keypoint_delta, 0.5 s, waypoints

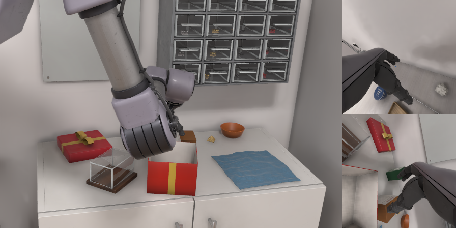R 21 547 1255, 34 87 37, -74 -1 68, 83, tips 15 -2 125, 25 96 126, 5 96 125, -11 40 66, -27 37 59. L -711 523 1161, 4 100 9, 93 0 -37, 96, tips 15 12 123, 26 -105 124, 5 -106 125, -16 -106 122, -40 -102 103. Base. Camera 666, 2 37 93, 100 -5 0

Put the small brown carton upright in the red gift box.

R488503539482499413589500465t500501500i500500500m500500500r500500499l500500500 L500500500
